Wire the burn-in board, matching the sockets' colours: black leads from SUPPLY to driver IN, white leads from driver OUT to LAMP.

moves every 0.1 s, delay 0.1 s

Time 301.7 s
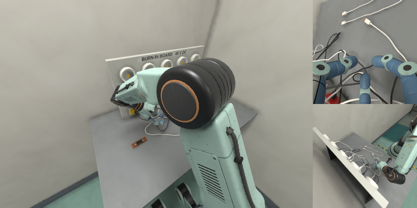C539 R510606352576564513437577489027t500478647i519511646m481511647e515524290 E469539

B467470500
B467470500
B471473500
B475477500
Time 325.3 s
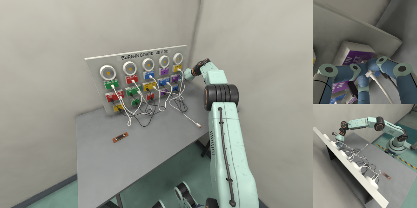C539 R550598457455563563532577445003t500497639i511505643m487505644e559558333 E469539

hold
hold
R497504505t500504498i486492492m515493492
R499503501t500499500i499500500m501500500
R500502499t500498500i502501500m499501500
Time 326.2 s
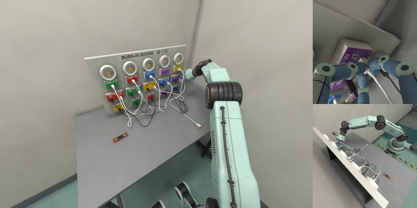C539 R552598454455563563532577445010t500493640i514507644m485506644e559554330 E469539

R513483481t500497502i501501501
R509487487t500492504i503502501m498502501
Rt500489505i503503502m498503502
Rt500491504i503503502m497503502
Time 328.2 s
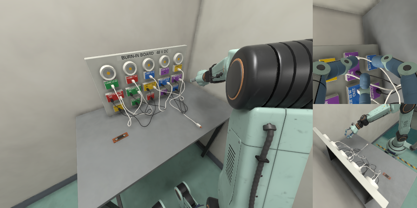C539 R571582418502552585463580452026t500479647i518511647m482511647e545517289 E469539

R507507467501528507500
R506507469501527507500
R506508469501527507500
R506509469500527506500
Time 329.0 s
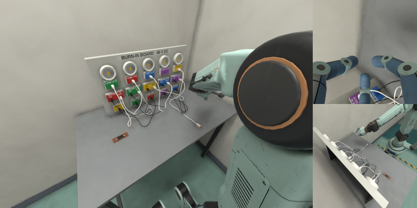C539 R578588388555557561427568501026t500479647i518511647m482511647e538512272 E469539

R498513473494527506500
R494515476493527505500
R488519482492527504500
R482523489490527505500
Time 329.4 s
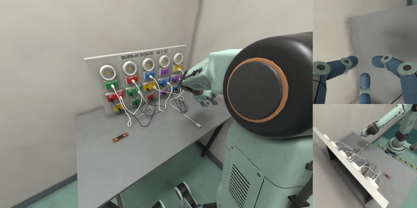C539 R578593376568565535427564523026t500479647i518510647m482511647e538513276 E469539

R478525497490527505500
R477526503489527504500
R479528505488528503500
R483530505487528503500
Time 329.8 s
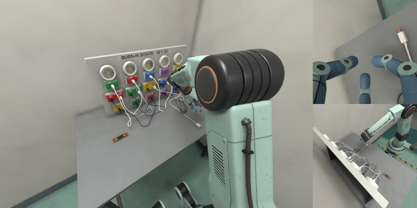C539 R569604371570571495436565541026t500479647i518510647m482511647e535522296 E469539

R488532503486529503500
R493532502486527503500
R497528500489520502500
R500522499492513501500
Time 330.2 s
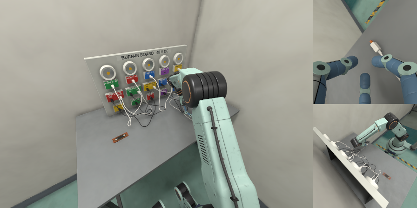C539 R563617371556569454453572551026t500479647i518510647m482511647e535541319 E469539

R501515498495507501500
R501510499497502500500
hold
R500501500500500500500
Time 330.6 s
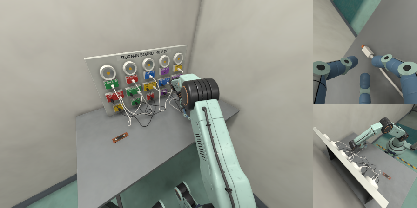C539 R563624370549564441459577550026t500479647i518510647m482511647e536550327 E469539

hold
hold
R501501498
R503502495501501501500
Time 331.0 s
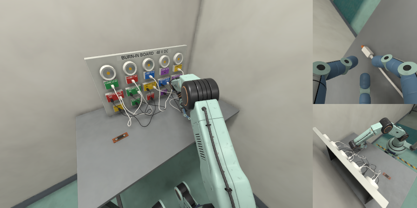C539 R563624370549564441459577550026t500479647i518510647m482511647e536550327 E469539

R507503490502502502500
R509505485502502502500
R509507484503502502500
R509509487503503502500
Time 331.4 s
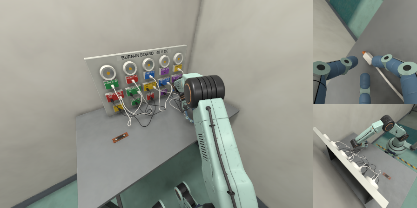C539 R565626366546566441459575552026t500479647i518510647m482511647e538546324 E469539

R506508492502502502500
R503507496501501501500
R501506498
R500507499t500501500m501499500
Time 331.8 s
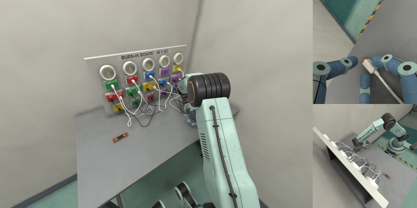C539 R568630362543570442459572556026t500479647i518510647m482511647e539543322 E469539

R500507500t500504499i495497498m505497498
R500505501t500505500i496498500m504497500
R500503501t500503499i497499499m503498499
R500503500t500506498i493497497m507496497
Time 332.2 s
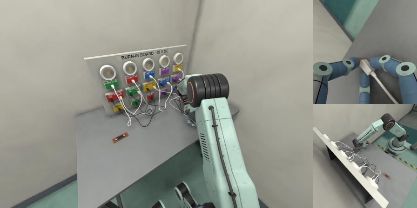C539 R568632362543569442459572556018t500483646i515508646m485508646e539544323 E469539

R500504500t500509496i488494494m512494494
R500503500t500510496i487494494m513494494
Rm512495494
Rm512496494
hold
Rm512497494
R501498499
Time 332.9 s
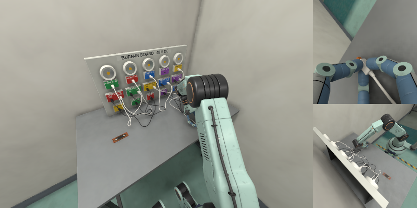C539 R568633362543569442459572556008t500488644i512504644m489504644e539544323 E469539

R501493499
R500488500i488497494
R500487500
R500491500
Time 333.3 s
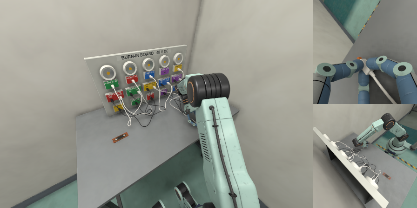C539 R568630362543570442459572556008t500489644i512504644m489504644e539543322 E469539

hold
hold
hold
R500498500t500509495i483494490m517494490
R500494500501500500500t500510494i482493489m518493489
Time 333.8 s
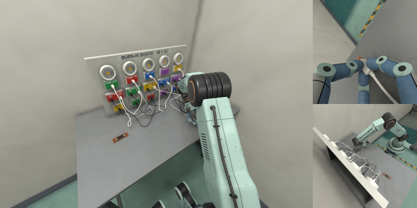C539 R568628362543569442459572556008t500489644i512505644m489504644e539542321 E469539

R500489501503500500500
R499484501505500500500t500509495i482493489
R497479503508502500500
R496475505511505501500m519493489
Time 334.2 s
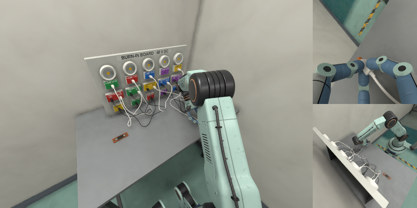C539 R568624362543572445459569559007t500490643i512504644m489504644e539539318 E469539

R494473508516509501500
R492474511520512502500i481494489
R490476513522514503500
R489479515522515503500m519494489
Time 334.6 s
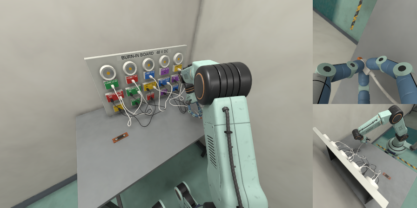C539 R565613366536584458466553578006t500490643i512504644m489504644e540531310 E469539

R488481517522516504500
R487483518522515505500
R487484518522515506500
R487485518522516507500t500508496
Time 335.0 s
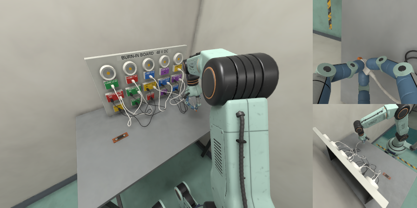C539 R559605374523596482485522596006t500490643i512505644m489504644e540524301 E469539

R487485519522516508500
R486485519521516509500
R486485519521516509500
R486486519521517510500
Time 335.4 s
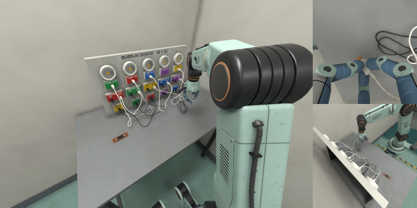C539 R554599382513599506505493600006t500490644i512505644m489504644e540519292 E469539

R486486518521517511500i480494489
R487485518521517512500m519495489
R486485518521517513500
R486486518520516514500m520495488
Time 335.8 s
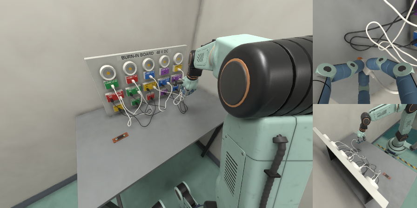C539 R547592392502593538537464586006t500490644i511505644m489504644e539516283 E469539

R486486518520516514500
R485486518521516515500i480494488
R485486518521515516500
R485485518520515516500
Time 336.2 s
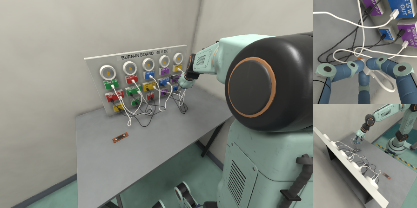C539 R540585401496577564565453560006t500490644i512505644m489505644e539514277 E469539

R485485517520515517500
R484485517522514517500t500507496i479495488
R484485517522513517500
R483486518522513518500
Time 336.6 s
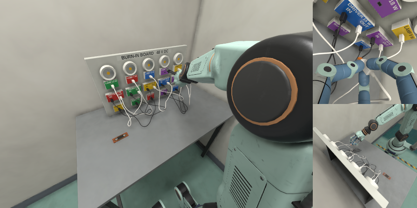C539 R534578410497552585587459528006t500490644i511505644m489505644e538513275 E469539

R482490520522513518500
R481496522521512518500
R482502523521512516500
R484507523521511515500
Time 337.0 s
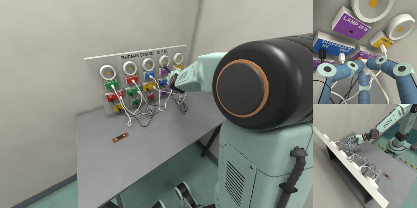C539 R527573418505524597598480500006t500490644i511505644m489505644e536516282 E469539

R487509519516508510500
R489508514511505506500i479494487
R493505510m521495488
R496504506502500501500
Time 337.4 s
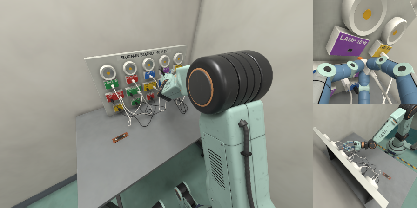C539 R521576426516502599599499484006t500490644i511505644m489505644e530523296 E469539

R499502503
hold
R500500500t500506496
Rt500506497
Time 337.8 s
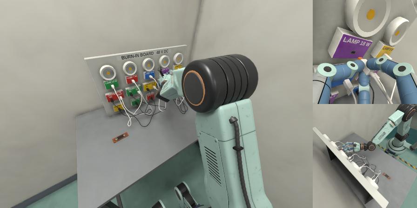C539 R520577428516500599599500484006t500490644i511505644m489505644e529525298 E469539

R500500500499500499500t500509495i476492484m524493485
R498500503495501498500t500514492i471489478m529490479
R495500505493501497500t500514491i470489477m530490477
R493500506497501498500
R494501505502501500500t500513492i470489477
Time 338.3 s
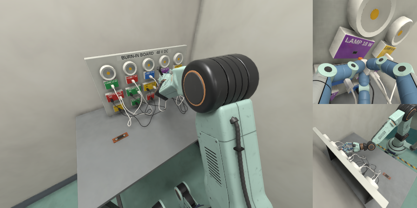C539 R519577429517505598598496483005t500492643i511505644m489504644e529524298 E469539

R495501505503501501500
R497500504m530490477
R498500504i469489476
R498500504t500512493
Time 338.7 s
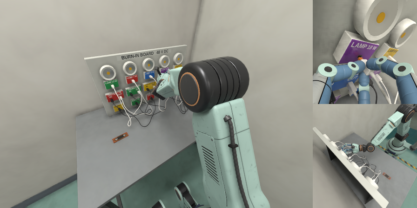C539 R517577431519503598598497481005t500492643i511505644m489504644e528526300 E469539

R498500504
R498501503m531490477
R498501505
R498501508t500511493
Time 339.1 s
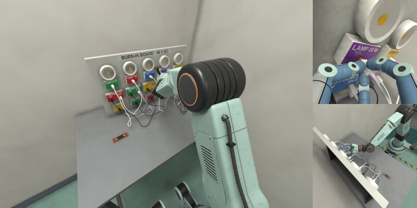C539 R517577433519503598598497481005t500492643i511505644m489505644e527527301 E469539

R497500510i470489477
R497500511t500510494m530490478
R496501512
R497501512t500514490i474485480m527485479
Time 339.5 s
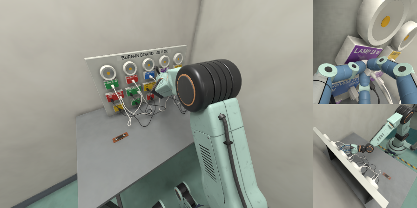C539 R516577435519503598598497481005t500493642i511506644m489506644e527528303 E469539

R497501512
hold
hold
R499501507t500510494i480487486m521488486
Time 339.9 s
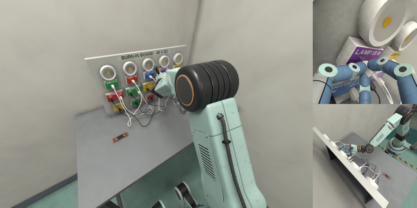C539 R515577436519503598598497481005t500494641i511507644m489506644e526529304 E469539

R500501503t500503498i492495496m508495496
R501501500t500499500i501501500m499501500
R502500497t500497500i502502500m498502500
R503500493t500497500i502502500m498502500
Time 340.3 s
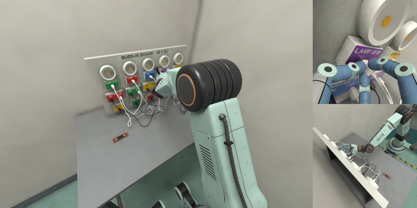C539 R516577434519503598598497482008t500493641i513508644m487507645e527528302 E469539

R503500487
R500499477m499501500
R497499471t500496502m498501501
R497499480t500492503i502501501m497502501
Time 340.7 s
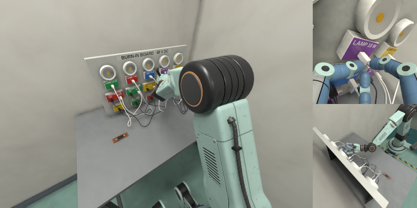C539 R516577426518503598598497482012t500491641i514509644m486508644e528525298 E469539

R499500493t500491504i503501502m497502502
Rt500493503i504501502m497501501
Rt500496502m498501501
R500500499499500500500t500497501
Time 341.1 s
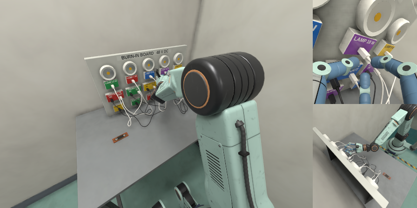C539 R516577423518503598598497482023t500481646i517510646m483510646e528523295 E469539

R501500496496500498500
R503499491493500497500
R507497481492500497500
R511497472492500497500
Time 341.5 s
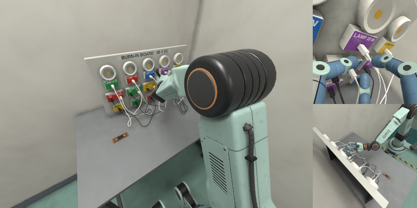C539 R517577420519510598598493482026t500479646i518510646m482510646e529521292 E469539

R518497464491500496500
R523496459492500497500
R527497457498500500500
R529498460505501503500
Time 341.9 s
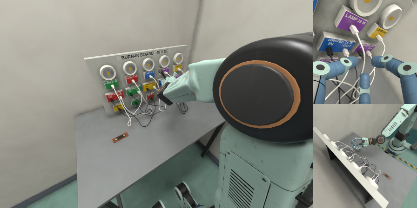C539 R525575404519519596598487484026t500479646i518510646m482510646e535514277 E469539

R527499466508501504500
R522499473508501503500
R516500482508501503500
R510501490508500503500
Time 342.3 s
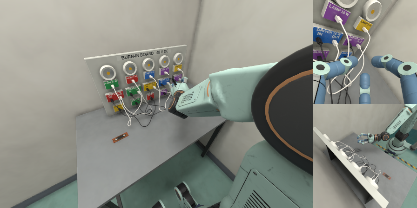C539 R535574391519510598598493482026t500479646i518510646m482510646e539511265 E469539

R504501496505500502500
hold
hold
hold
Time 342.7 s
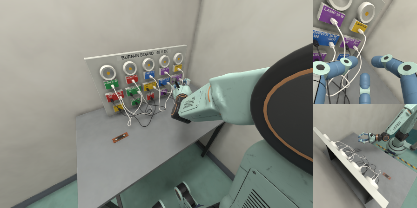C539 R538574388518504598598497482026t500479646i518510646m482510646e539511265 E469539

hold
hold
hold
hold
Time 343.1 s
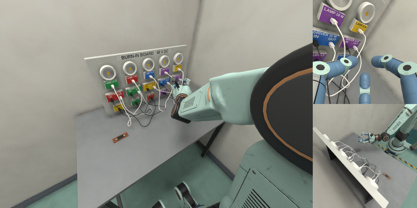C539 R538574388519504598598497482026t500479646i518510646m482510646e539511265 E469539

hold
hold
hold
hold
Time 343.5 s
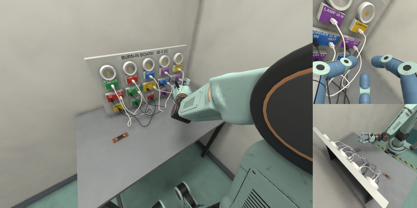C539 R538574388519504598598497482026t500479646i518510646m482510646e539511265 E469539

done
